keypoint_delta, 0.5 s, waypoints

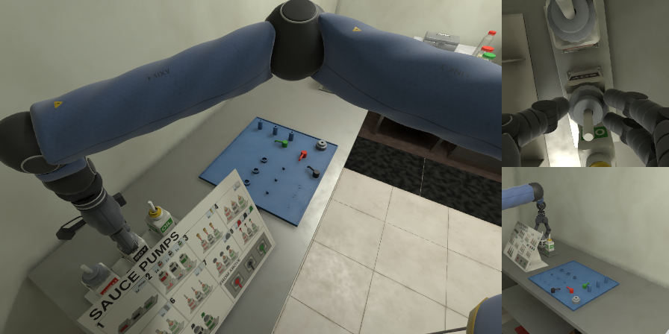R -324 589 279, 0 100 0, -72 0 69, 38, tips 0 -30 177, 15 30 177, -15 32 178. Base. Camera 729, 0 74 67, 100 -1 0

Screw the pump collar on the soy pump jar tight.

R500502500515500487488500514t500489500i500511501m500506500 B500500500
